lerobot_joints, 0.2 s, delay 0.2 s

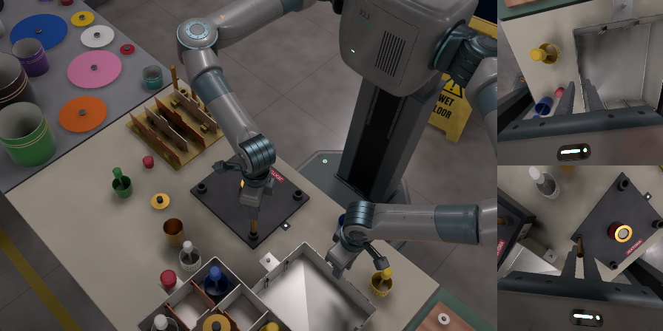R joints 90 11 -98 87 -90 82 -44, 612 29 952, 0 0 -100, -86 -51 0, 15. L joints 101 48 -122 111 -92 65 -31, 554 287 909, 0 0 -100, 100 -4 0, 27. Torso joints 756. Base. Camera 1089 481 2111, -40 -40 -82, -71 70 1
{"right_j1.pos": 89.6, "right_j2.pos": 10.7, "right_j3.pos": -98.4, "right_j4.pos": 87.1, "right_j5.pos": -90.2, "right_j6.pos": 81.6, "right_j7.pos": -43.9, "right_grip.pos": 12, "left_j1.pos": 101.2, "left_j2.pos": 47.9, "left_j3.pos": -122.4, "left_j4.pos": 111.2, "left_j5.pos": -91.6, "left_j6.pos": 64.8, "left_j7.pos": -30.6, "left_grip.pos": 21, "t1.pos": 755.8, "forward.pos": 0.0, "left.pos": 0.0, "turn_left.pos": 0.0}

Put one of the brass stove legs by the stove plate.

{"right_j1.pos": 88.2, "right_j2.pos": 10.4, "right_j3.pos": -99.1, "right_j4.pos": 86.0, "right_j5.pos": -91.4, "right_j6.pos": 80.5, "right_j7.pos": -44.5, "right_grip.pos": 6, "left_j1.pos": 101.2, "left_j2.pos": 47.9, "left_j3.pos": -122.4, "left_j4.pos": 111.2, "left_j5.pos": -91.6, "left_j6.pos": 64.8, "left_j7.pos": -30.6, "left_grip.pos": 21, "t1.pos": 755.8, "forward.pos": 0.0, "left.pos": 0.0, "turn_left.pos": 0.0}
